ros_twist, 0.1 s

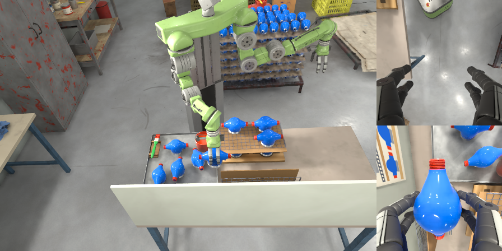R 487 -266 288, 17 -10 -98, -86 47 -20, 69, tips 20 -43 146, 18 42 146, -18 42 146, -18 -45 146. L 263 645 343, 1 -1 -100, -87 50 -1, 111, tips 18 64 147, 18 -64 146, -18 -64 147, -18 64 147. Base. Camera 1199 -637 1396, -65 23 -73, 46 88 -12

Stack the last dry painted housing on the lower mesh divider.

right_twist: {linear: {x: -0.052, y: 0.220, z: 0.016}, angular: {x: 0.00, y: 0.00, z: 0.00}}
right_gripper: {position: 0.054}
right_thumb: {thumb_x: 0.000, thumb_y: 0.000, thumb_z: 0.000}
right_index: {index_x: 0.010, index_y: 0.005, index_z: -0.005}
right_middle: {middle_x: 0.010, middle_y: -0.005, middle_z: 0.002}
right_ring: {ring_x: 0.010, ring_y: 0.000, ring_z: 0.000}
left_twist: {linear: {x: 0.000, y: 0.000, z: 0.000}, angular: {x: 0.00, y: 0.00, z: 0.00}}
left_gripper: {position: 0.112}
left_thumb: {thumb_x: 0.000, thumb_y: 0.000, thumb_z: 0.000}
left_index: {index_x: 0.000, index_y: 0.000, index_z: 0.000}
left_middle: {middle_x: 0.000, middle_y: 0.000, middle_z: 0.000}
left_ring: {ring_x: 0.000, ring_y: 0.000, ring_z: 0.000}
cmd_vel: {linear: {x: 0.000, y: 0.000}, angular: {z: 0.00}}
